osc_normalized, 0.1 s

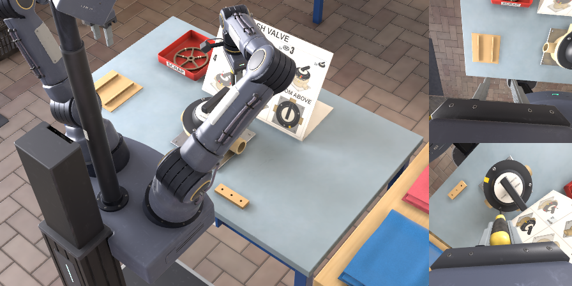R 460 -45 260, 0 0 -100, 55 83 0, 29. L 325 376 307, 0 0 -100, 0 -100 0, 46. Base. Camera -645 -980 1540, 50 47 -73, 65 -76 -5

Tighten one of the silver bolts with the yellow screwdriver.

[0.000, 0.002, -0.002, -0.001, 0.001, 0.327, 1.00, 0.000, 0.000, 0.000, 0.000, 0.000, 0.000, 0.17, 0.000, 0.000, 0.000]
